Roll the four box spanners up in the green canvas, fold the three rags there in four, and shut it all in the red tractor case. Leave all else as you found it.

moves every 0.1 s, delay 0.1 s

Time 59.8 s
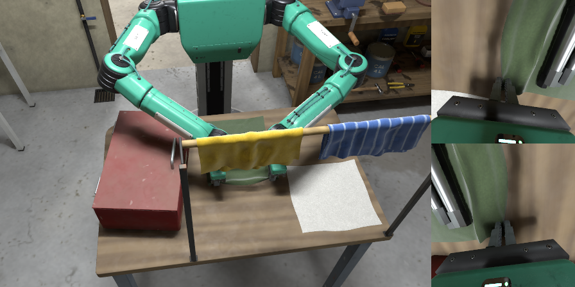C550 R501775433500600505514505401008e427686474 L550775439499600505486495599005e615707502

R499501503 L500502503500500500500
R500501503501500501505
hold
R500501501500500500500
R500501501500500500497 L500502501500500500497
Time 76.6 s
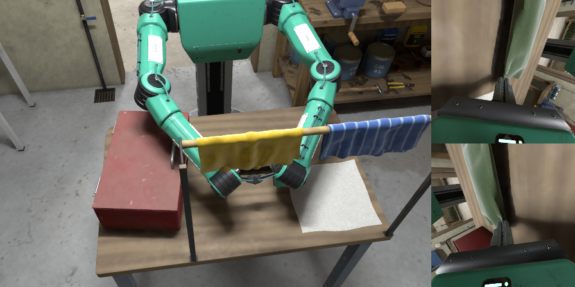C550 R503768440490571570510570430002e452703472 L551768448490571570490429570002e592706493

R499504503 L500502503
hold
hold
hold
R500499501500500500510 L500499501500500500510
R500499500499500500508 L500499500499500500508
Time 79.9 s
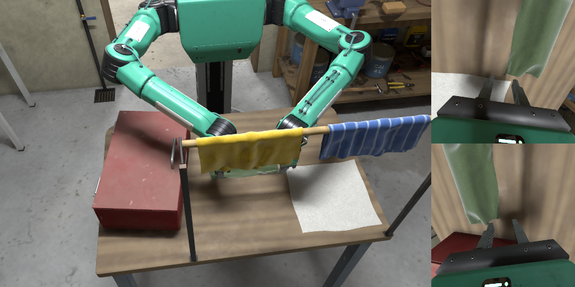C550 R503753430498599514522514403041e431677475 L556757439497599516486484598041e613685502

R492469507494484497500 L524493512496500499500
R491468507494483498500 L525493512497500500500e522495515
R491470506494483499500 L525494512497500500500e520494515
R489474506495483499500 L525494512497500499500
R487479505497482499500 L525493511497500499500
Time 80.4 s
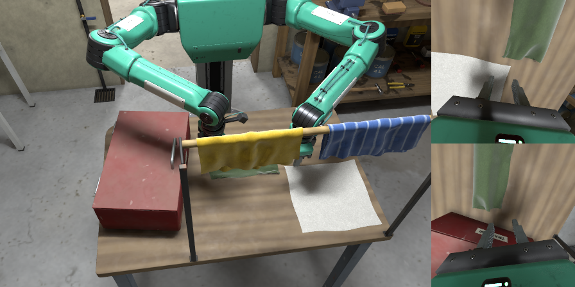C550 R499738433500600502551502414041e421668479 L569754445498600510486490598041e625681510

R484485504499482500500 L524494512497500500500
R482491504500482500497e486498505 L525494512497500500503
R481493504500482500500 L525494512497500499500
R480493504500482500500 L524493512497500499500
R479493503500482500500 L523494512497500499500e516497518
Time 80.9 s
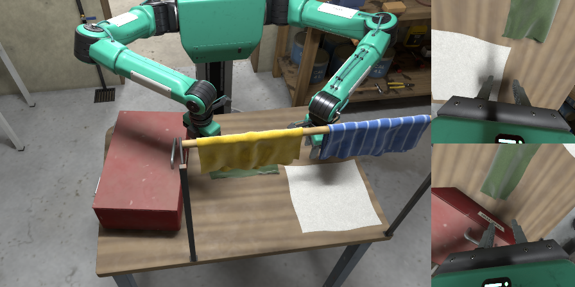C550 R490732435500600500576500435038e412666483 L582751450499600504486496599044e637680521

R480493503500482500500 L521494510e513496516
R480494504500482500500 L517495508498500500500
R480494504500482501500 L511497506
R480494503500482501500 L506497504
R480493503500482500500 L502498502
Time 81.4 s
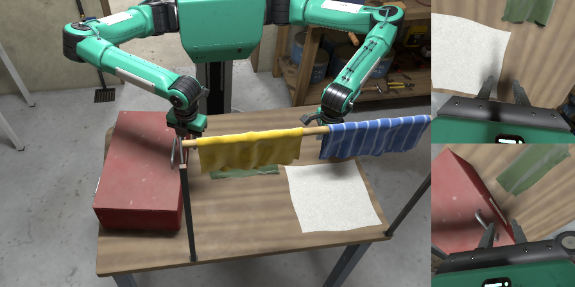C550 R480728436500600500593500464038e402667486 L591749454499600500486500599044e644679529

R479494504500482500500
R481494504500483500500
R485495503500486500500e491500505
R488496502500490500500
R493497502500494501500
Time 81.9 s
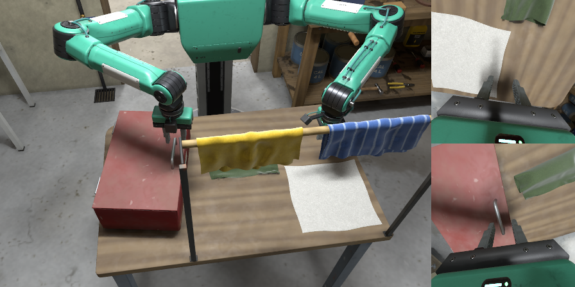C550 R470726437501600500600499493038e394668490 L591749455500600500486500599044e645679530

R496498501501497501500
hold
R500499501
hold
hold
R499502501499500499497
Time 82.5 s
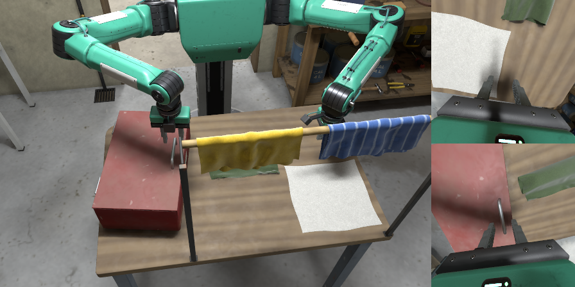C550 R469725437500600501600500498038e393668491 L592749455500600500486500599044e645679530

R499505501499500499495
R499510502500500500500
R498514502
R498518501
R498518501500501500497
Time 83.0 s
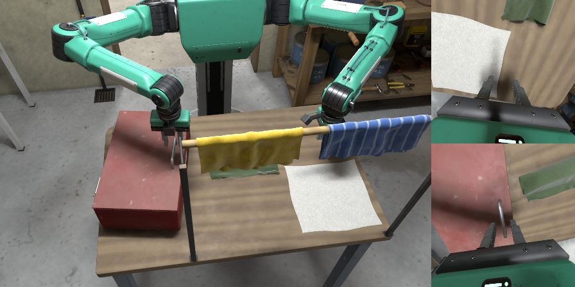C550 R468731437500600500600500498033e392670491 L592749455500600500486500599044e645679530

R499516501
R499513501
R500509501
R500505502
R500503502
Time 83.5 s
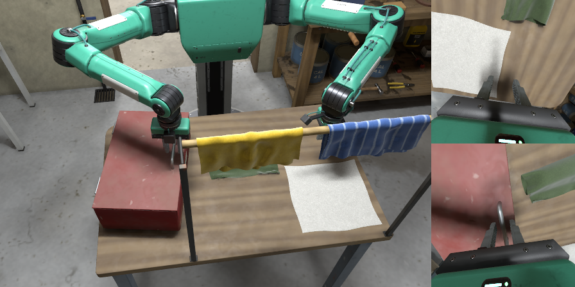C550 R468738437500600500600500497030e391674490 L592749455500600500486500599044e645679530

hold
hold
hold
R500499500500500500496
hold
R500499501
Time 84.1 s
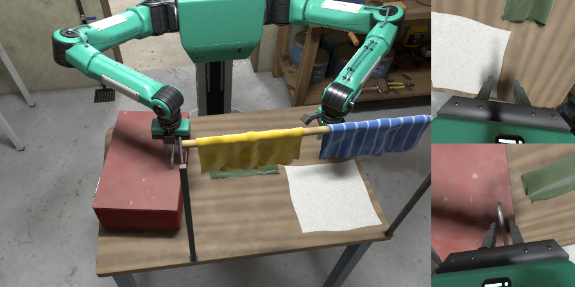C550 R468739437500600500600500497026e391674490 L592749455500600500486500599044e645679530

R500499502500500500496
hold
R499499501500500500496
hold
R500499501499500500496
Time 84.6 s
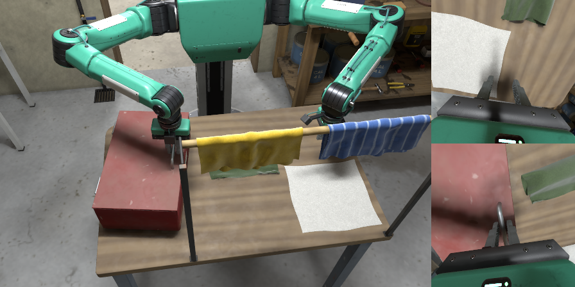C550 R468739437500600500600500497018e391674490 L592749455500600500486500599044e645679530

R500499501
R500499501500500500496
hold
R500499501500500500497
hold
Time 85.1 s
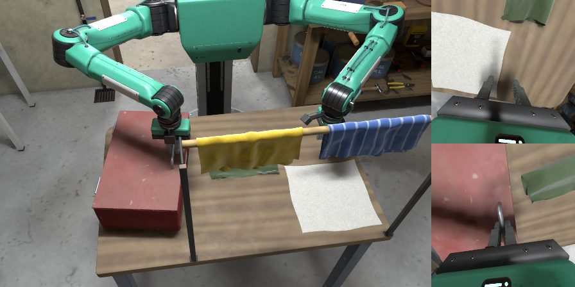C550 R468739437500600500600500497010e391674490 L591749455500600500486500599044e645679530

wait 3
R499495501500499499500
R498490501500499497500
R496481501500500496500e494494506
R494474501499500494500
R491470501499500494500
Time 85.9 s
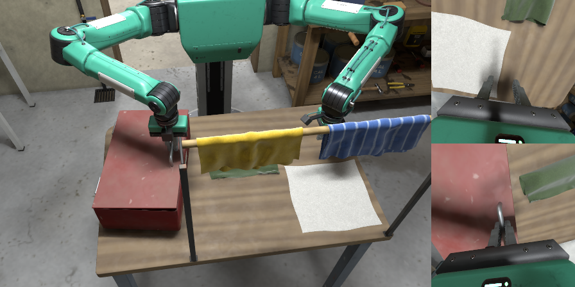C550 R467734437504600500600496497010e390673491 L592749454500600500486499599044e645679530

R490470502499499493500
R488470502500499493500
R486471502500499493500
R485472502499500494500
R483473502499500494500e488496512
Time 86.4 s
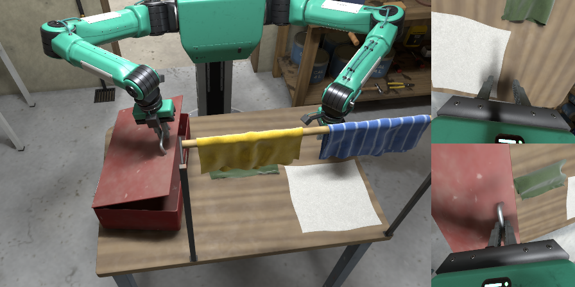C550 R462719438518598500598482497010e382672497 L592749455500600500486499599044e645679530

R482474502499499493500
R480475502499499493500
R479477502499499494500
R478478502499499494500
R477480502499499494500
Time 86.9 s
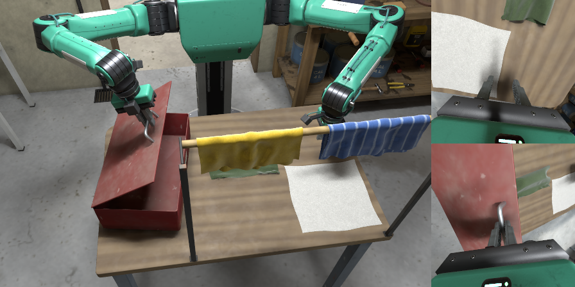C550 R452706438530595500595470497010e374672505 L592749455500600500486500599044e645679530

R476481502499500494500
R475483502499500494500
R474484502499499494500
R473486502499499494500
R473488501499499494500e490504512
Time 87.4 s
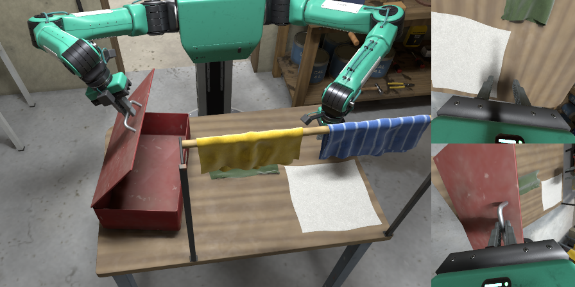C550 R439697438542591499591458497010e367675512 L591749455500600500486500599044e645679530

R472489501499499493500e490504512
R471491501499500494500
R471493501499500494500
R470495501499499494500
R470497501499499494500
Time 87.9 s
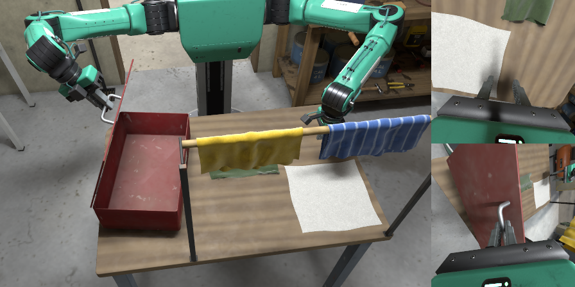C550 R425692439554584499584446497010e361678518 L591749455500600500486500599044e645679530

R471499501499500494500
R472500500498500494500
R473502500498499494500
R479502500499499496500
R486502500499499498500
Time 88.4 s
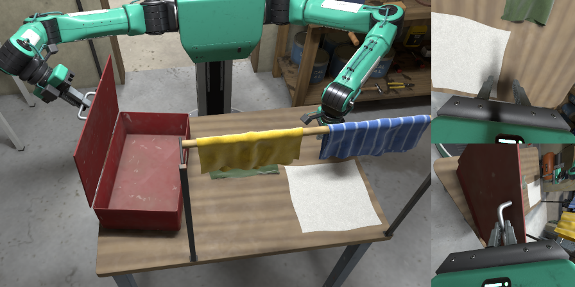C550 R409691440564577499577436497010e356683524 L591749455500600500486500599044e645679530

R494502499
R499501499498500500500
R501501499
hold
hold
R497502499499500500500
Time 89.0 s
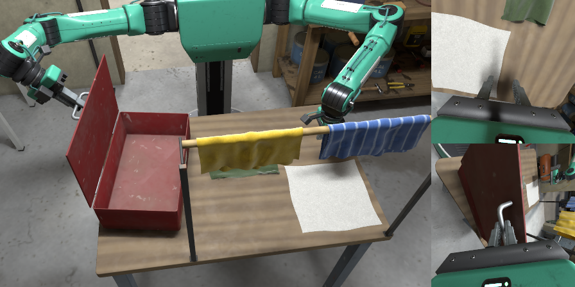C550 R407691440566575499575434497010e356684525 L591749455500600500486500599044e645679530

R493502499499500499500
R491502499499500499500
R491502499498500498500
R491502499498499498500
R492501499499499498500e500499502
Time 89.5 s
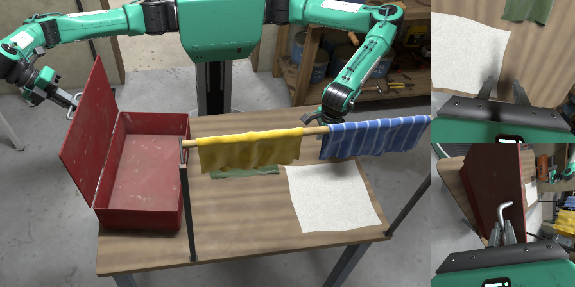C550 R402692440568573498573432497010e355685526 L591749455500600500486500599044e645679530

R496500499
R499500499
hold
R501499498
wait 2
R498500498498500499500
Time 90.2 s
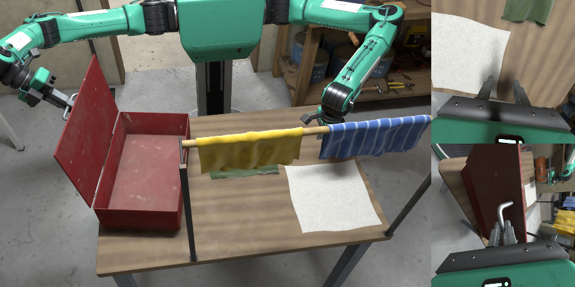C550 R400692440569572499572431497010e355685527 L591749455500600500486500599044e645679530

R494501499
R494501499498500499500
R496501499
hold
R501499498
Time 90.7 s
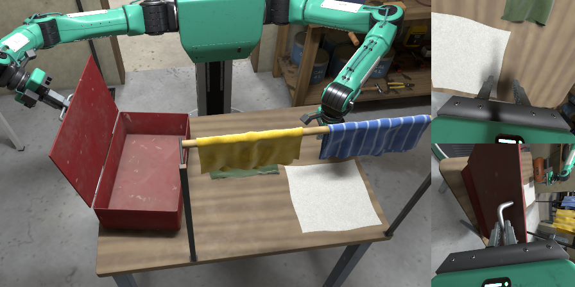C550 R397693440571571499570429497010e354686528 L591749455500600500486500599044e645679530

hold
hold
R498500498498500499500
R494502499498500498500
R494502499
R497501498
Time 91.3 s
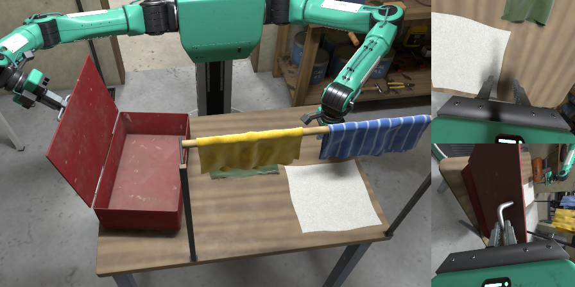C550 R395694440572569499569428497010e354687528 L591749455500600500486500599044e645679530

R500500498499500500500
hold
hold
R498500498498500499500
R495502498
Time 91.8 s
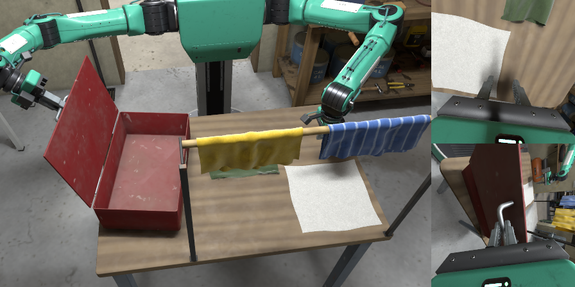C550 R394694440573569499569427497010e354687528 L591749455500600500486500599044e645679530

R494502499499500499500
R494503499
hold
R496502499499500500500
hold
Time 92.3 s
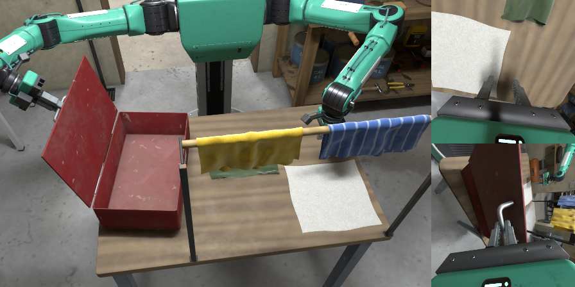C550 R393694440574567499567426497010e353687529 L592749455500600500486500599044e645679530

R498502499
hold
R499502499
R499501499
R500501499499500502500
R501501499499500502503
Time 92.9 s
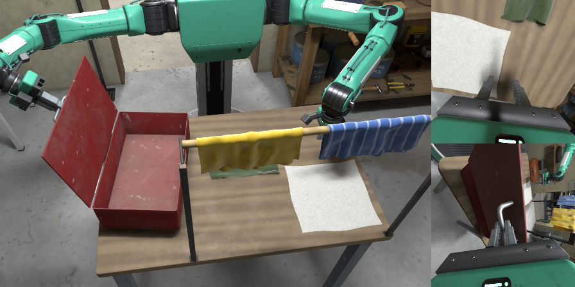C550 R393694440575567498567425497010e353688529 L592749455500600500486500599044e645679530

R500501499
R499500499499499501506
R496497500
R494492501
R490487502
